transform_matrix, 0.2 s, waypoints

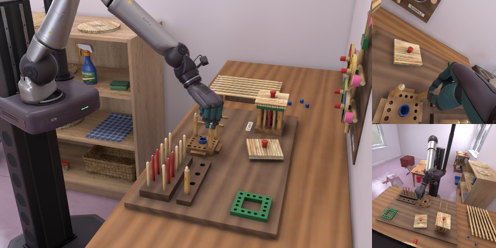R 567 255 126, 4 -1 -100, 100 4 4, 0, tips 15 36 124, 17 53 125, 6 44 68, -10 40 60, -21 39 55. Base. Camera 1224 -633 684, -58 68 -45, 76 65 0
matrix: -0.044 0.998 0.041 0.567 0.999 0.045 -0.006 0.255 -0.008 0.041 -0.999 0.126; gripper: 0.000; thumb: 0.015 0.036 0.124; index: 0.017 0.053 0.125; middle: 0.006 0.044 0.068; ring: -0.010 0.040 0.060; little: -0.021 0.039 0.055
base: 0.000 0.000 0.000

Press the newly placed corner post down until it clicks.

matrix: -0.044 0.998 0.035 0.565 0.999 0.044 -0.010 0.254 -0.011 0.035 -0.999 0.109; thumb: 0.016 0.045 0.121; index: 0.018 0.043 0.122; middle: 0.006 0.044 0.066; ring: -0.010 0.041 0.058; little: -0.021 0.039 0.054
